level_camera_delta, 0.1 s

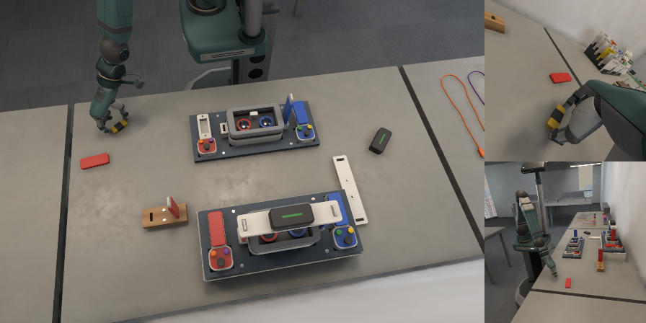R -371 810 463, 7 99 -9, -68 -2 -73, 32, tips 15 12 125, 15 74 125, 6 44 71. Base. Camera 826, 3 92 39, 100 -3 0

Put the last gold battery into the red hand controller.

R500499498507485508485t500503500i500497500m500500500 B500500500
